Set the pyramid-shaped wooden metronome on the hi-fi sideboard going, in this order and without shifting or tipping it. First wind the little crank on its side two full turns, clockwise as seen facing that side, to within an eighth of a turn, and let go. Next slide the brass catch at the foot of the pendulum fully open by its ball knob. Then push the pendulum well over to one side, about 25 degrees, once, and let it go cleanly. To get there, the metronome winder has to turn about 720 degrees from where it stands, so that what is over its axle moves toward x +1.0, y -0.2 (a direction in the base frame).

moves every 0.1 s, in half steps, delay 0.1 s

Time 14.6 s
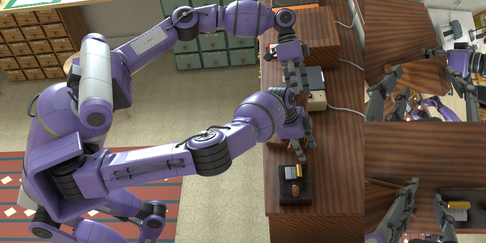C544 R552770474527596496467505406042e485691414 L556741513504567426476428435089e471689561

R486430533493500491500e490440521
R496454522495500491500
hold
hold
hold
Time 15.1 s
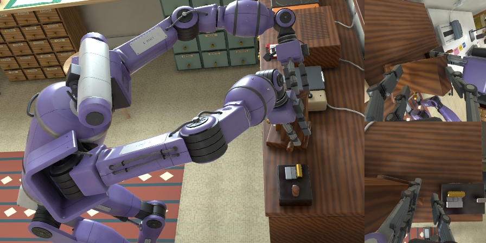C544 R549759479532594493467504406030e483681416 L556741513504567426476428434089e471689561

hold
hold
hold
hold
R506506501
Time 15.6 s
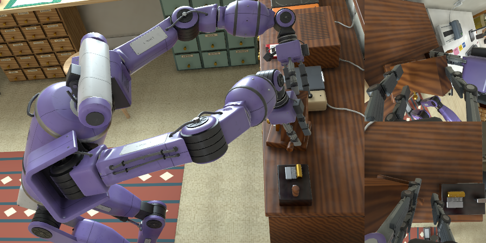C544 R549759479532594493467504406030e483681416 L556741513504567426476428434089e471689561

R510508501
R510510501
hold
hold
hold
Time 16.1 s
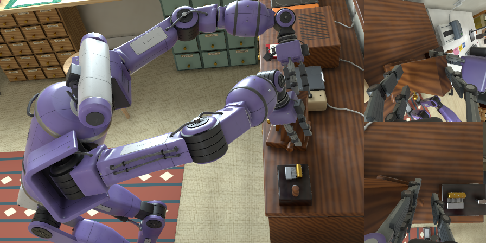C544 R550759479532594493468504406030e483682417 L556741513504567426476428434089e471689561

R466506514490490497500
R428508530483480494500
R413508541479474492500
R419512545479472494500
R435514559479472494500
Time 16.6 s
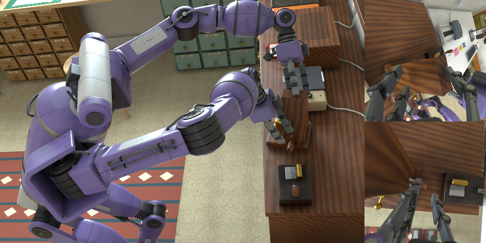C544 R534760485539591487483493402030e482677419 L556741513504567426476428434089e471689561

R454514569479472494500
R475516578479472494500
R493518580481472494500
R506528573481472494500
R514538558481474494500
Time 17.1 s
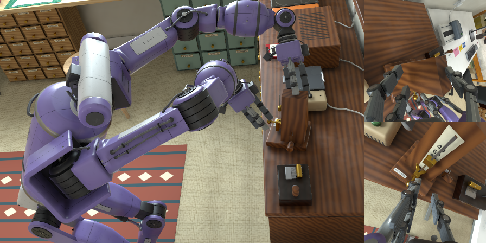C544 R525764505550585481508474404030e479677439 L556741513504567426476428434089e471689561

R523544529489484495500
R530542503498494498470
R525532493
R515520496 L500558500
hold
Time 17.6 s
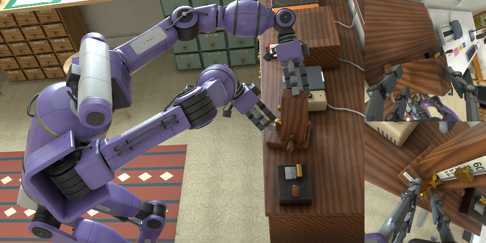C544 R529772510554582480516467407025e478685449 L556741513504567426476428434089e471689561

R506506497
hold
hold
hold
hold
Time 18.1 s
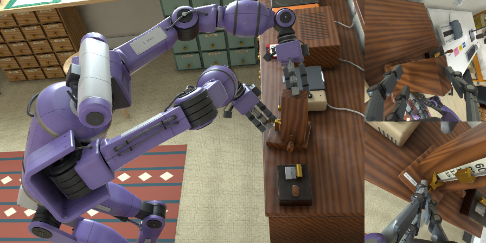C544 R529773510554582481518467407003e478685449 L556741513504567426476429434089e471689561

R494506503
R481506508
R477506510e492492515
R481506508
R489506505
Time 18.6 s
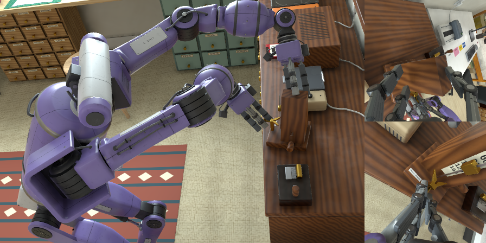C544 R525773512554582481518467407003e477684450 L556741513504567426476428434089e471689561

hold
hold
R504504500500500500500
hold
hold
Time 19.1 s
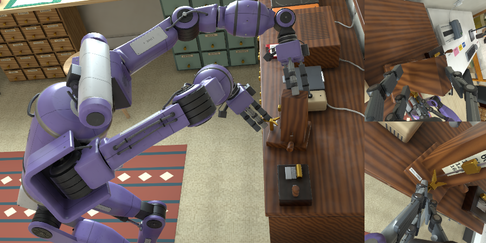C544 R525773512555582482519467407003e477684450 L556741513504567426476428434089e471689561

hold
R506504501500500500500
hold
hold
hold
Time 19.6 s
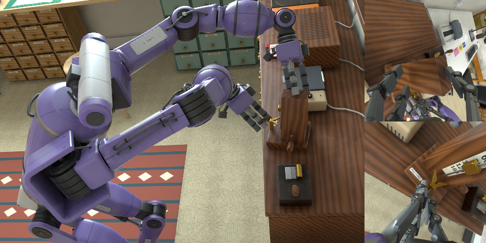C544 R525773512555582482520467408003e477683450 L556741513504567426476429434089e471689561

R506504501500502500524 L500558500520504500500
R502500502500504500500 L500556500
R487482507500508500500 L500542502522504498500
R475462511502510500500 L500524502
R493448511508516499500 L502506504
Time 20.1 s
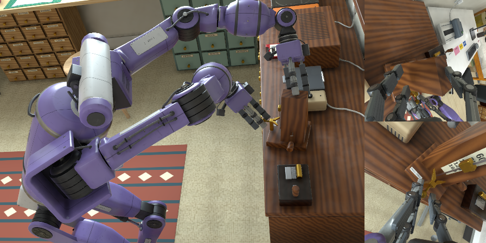C544 R523770513554582481517467407028e477682450 L556741513503569427475430433087e471689560

R522444504517528496500 L501486506
R545446493519532492500 L496464514506502499500
R550454483519530492500 L489444523500502500540
R537472478513518495500 L483444546500500500540
R519490474 L480456568500500500540
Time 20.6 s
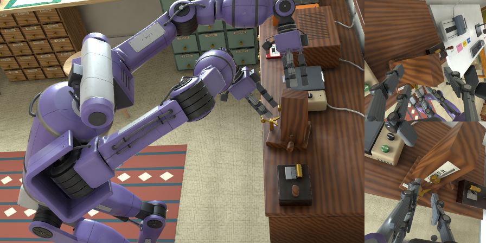C544 R530755511554582480492482402030e476676448 L554732517502573432474435429084e469683562

R502500468 L479472582500500500540
R490504465 L479482582500500500540
R486506462 L481488566500500500527
R488506464 L487494549
R491506473 L493500525
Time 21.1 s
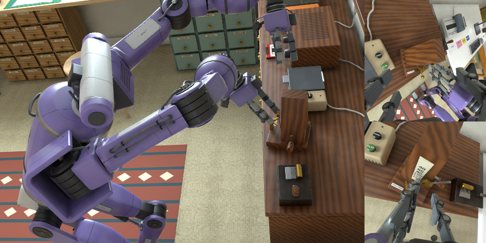C544 R529756502554582480492482402030e478673439 L549725537503573432474435429128e463680568

R490504485 L499502508
R466496502
R438484515500500502540
R421468521500500500540
R419454519498502500540e478456520
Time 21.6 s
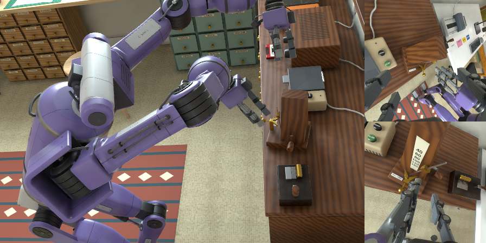C544 R519753501554582481492482402030e478669436 L549725539503573432474435429128e463681569

R426442512498502502540e475448511
R437436505500500502540e478452498
R454444501500500500540e491474489
R472460499500500500540e503500488
R488480499500502502528e505506492
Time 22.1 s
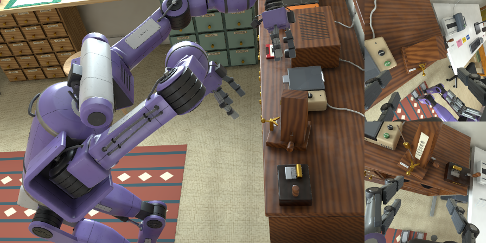C544 R502738504554582481492482402105e473658437 L548724539503573432474435429128e463681569

Re502504498
hold
hold
hold
hold
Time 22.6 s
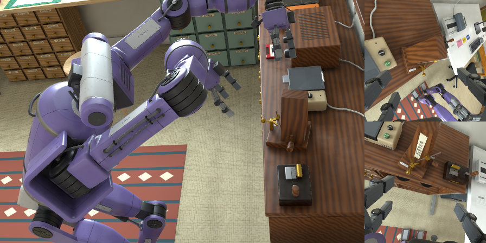C544 R501737504553582480491482402128e473659436 L549725539503573432474435429128e463681569

R498500500
R496496500
R496496500
hold
hold
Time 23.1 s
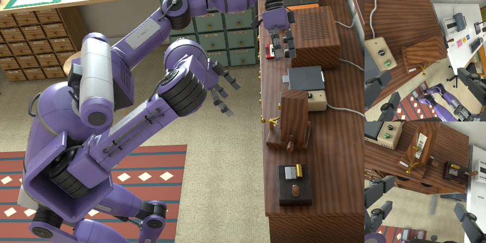C544 R500736503553582480491482402128e473658436 L549725539503573432474435429128e463681569

hold
hold
hold
hold
hold
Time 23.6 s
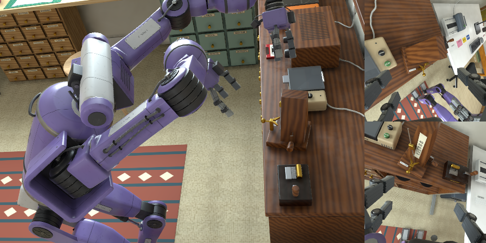C544 R500736503553582480491482402128e473658436 L549725539503573432474435429128e463681569

hold
hold
hold
hold
hold
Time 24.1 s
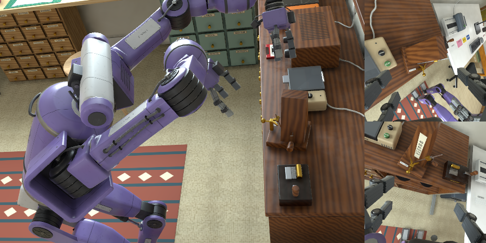C544 R501736503553582480491482402128e473658436 L549725539503573432474435429128e463681569

hold
hold
hold
hold
hold
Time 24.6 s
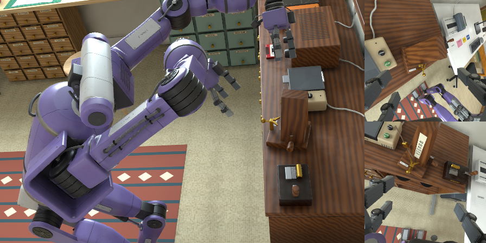C544 R500736503553582480491482402128e473658436 L549725539503573432474435429128e463681569

hold
hold
hold
hold
hold
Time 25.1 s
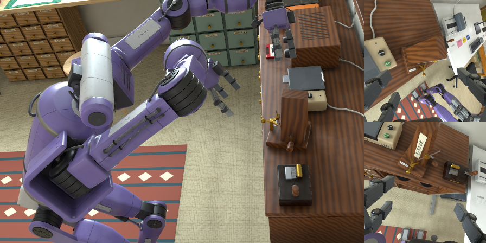C544 R500736503553582480491482402128e473658436 L549725539503573432474435429128e463681569

done
